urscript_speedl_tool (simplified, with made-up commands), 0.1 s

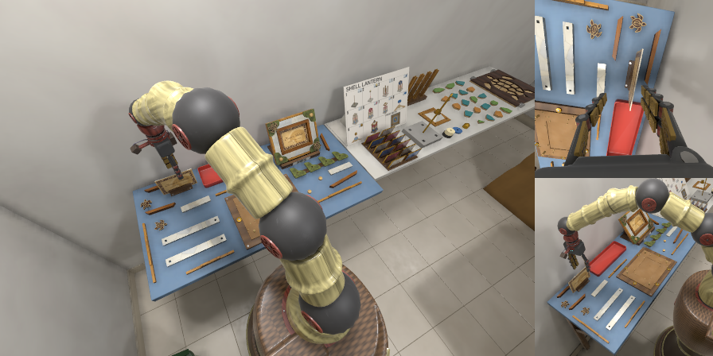R -363 725 558, 1 100 -1, -61 1 79, 70. Base. Camera 895, 0 81 58, 100 -1 0

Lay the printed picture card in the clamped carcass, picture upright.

speedl(in_tool([0.037, 0.044, 0.036, -0.03, 0.05, 0.40]), a=5)
rq_move(196)
set_base([0.000, 0.000, 0.00])
